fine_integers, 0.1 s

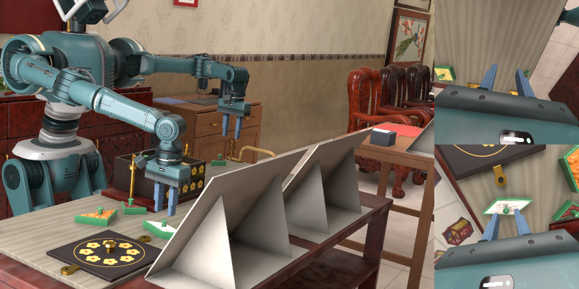R 638 -250 921, -1 1 -100, -100 4 1, 32. L 434 363 1002, -1 -1 -100, -100 1 1, 40. Base. Camera 1483 -1350 1406, -53 82 -22, 83 56 9
63791,-25034,92085,-21726,22644,177,3238,43420,36262,100198,22088,-22226,-15,3983,0,0,0

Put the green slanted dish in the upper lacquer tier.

63890,-25034,90085,-21696,22663,164,3295,43429,36265,100192,22085,-22215,-23,3984,-4,-3,1
